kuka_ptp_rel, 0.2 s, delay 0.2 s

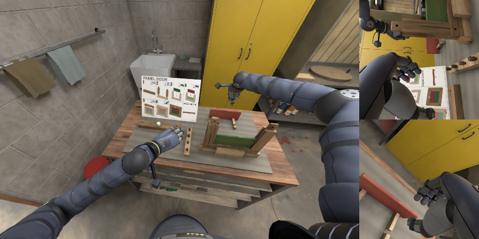R joints 94 43 -108 69 62 -58 48, 703 -379 216, -6 -21 -98, 97 -23 -1, 32, tips 15 23 124, 21 70 126, 4 70 125, -13 71 122, -27 73 109. L joints 26 30 -54 134 6 -63 -14, 457 8 214, 73 3 -68, -23 95 -21, 68, tips 15 -5 124, 21 -88 125, 4 -89 125, -12 -89 122, -27 -89 109. Torso joints 843. Base. Head -5 46. Camera 131 -7 676, 69 -6 -72, -9 -100 0

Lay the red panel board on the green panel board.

R: PTP_REL {A1 -4.02, A2 -3.18, A3 0.80, A4 -6.75, A5 0.16, A6 3.34, A7 -1.71}
R: GRIP(31.6)
L: GRIP(68.2)
